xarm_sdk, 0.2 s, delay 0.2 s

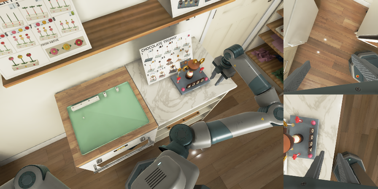R 43 -713 1122, 0 0 -100, -84 54 0, 40. L 560 554 1072, 0 0 -100, 0 -100 0, 128. Base. Camera 119 8 2063, 25 -38 -89, -85 -52 -2
right.set_servo_cartesian([42.7, -713.4, 1122.3, 179.8, 0.2, -122.5])
right.set_gripper_position(265)
left.set_servo_cartesian([559.5, 553.6, 1071.5, -179.9, 0.1, 0.0])
left.set_gripper_position(850)
base.move(0.0, 0.0, 0.0)

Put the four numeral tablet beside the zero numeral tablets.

finish()
